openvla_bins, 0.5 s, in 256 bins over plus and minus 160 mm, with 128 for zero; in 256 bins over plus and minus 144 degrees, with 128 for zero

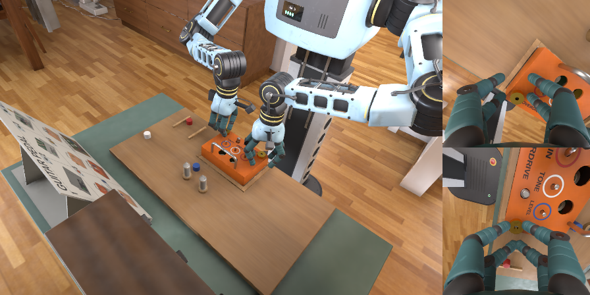R 2 -61 884, -9 69 72, -46 61 -65, 17, tips 19 -16 129, 19 17 130, -19 5 130, -19 -5 130. L 117 30 804, -7 76 65, -99 -13 5, 35, tips 19 26 131, 19 -25 131, -19 -25 131, -19 26 131. Base. Camera 665, 5 -71 -71

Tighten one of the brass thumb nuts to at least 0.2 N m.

131 126 130 127 140 140 3 128 128 128 128 128 128 128 128 128 128 128 128 128 128 128 128 128 128 80 128 128 128 128 128 128 128 128 128 128 128 128 128 128 128
